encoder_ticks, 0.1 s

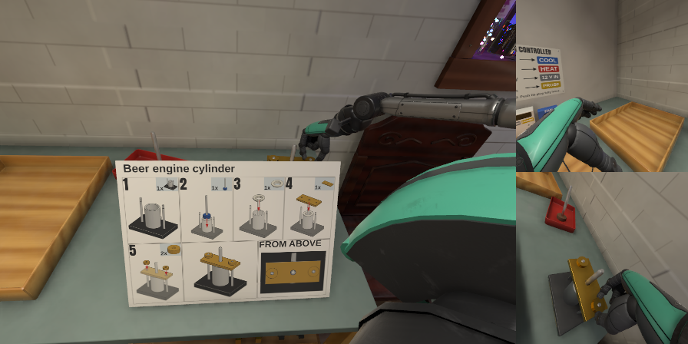R joints 61 107 -76 102 100 -33 -7, 404 -546 142, -1 0 -100, 100 0 -1, 10, tips 9 30 124, 19 65 126, 7 45 70, -10 41 63, -21 39 57. L joints -9 10 12 137 20 -50 36, 485 249 204, 61 -41 -67, -78 -48 -41, 96, tips 15 12 123, 21 -106 124, 4 -106 125, -13 -107 122, -28 -104 102. Torso joints 272. Base. Head -41 37. Camera 107 -57 555, 54 -53 -66, -65 -75 6
2742,3260,1187,3211,3184,1668,1971,10,9,30,124,19,65,126,7,45,70,-10,41,63,-21,39,57,1942,2160,2187,3603,2272,1479,2454,96,15,12,123,21,-106,124,4,-106,125,-13,-107,122,-28,-104,102,272,0,0,2048,1580,2468

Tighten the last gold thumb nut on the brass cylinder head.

2742,3262,1187,3212,3183,1668,1973,0,17,36,122,16,58,124,7,45,70,-10,41,62,-21,39,57,1941,2160,2187,3604,2272,1479,2454,96,15,12,123,21,-106,124,4,-106,125,-13,-107,122,-28,-104,102,272,0,0,2048,1580,2468
